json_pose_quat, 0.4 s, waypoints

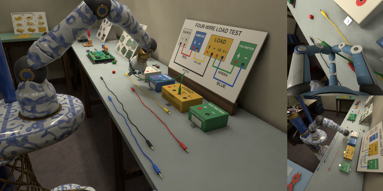R 540 221 70, -10 65 -75, 11 -75 -66, 9, tips 0 -19 128, 8 -6 134, -7 -6 134. Base. Camera 137 -855 474, 36 83 -43, 92 -40 0
{"arm": {"position": [0.540, 0.221, 0.070], "rotation": [0.350, -0.934, -0.070, 0.028], "gripper": 0.009, "thumb": [0.000, -0.019, 0.128], "index": [0.008, -0.006, 0.134], "middle": [-0.007, -0.006, 0.134]}, "base": [0.000, 0.000, 0.000]}

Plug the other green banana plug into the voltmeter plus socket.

{"arm": {"position": [0.540, 0.218, 0.078], "gripper": 0.021, "thumb": [0.000, -0.013, 0.125], "index": [-0.018, -0.010, 0.112], "middle": [0.019, -0.010, 0.111]}}
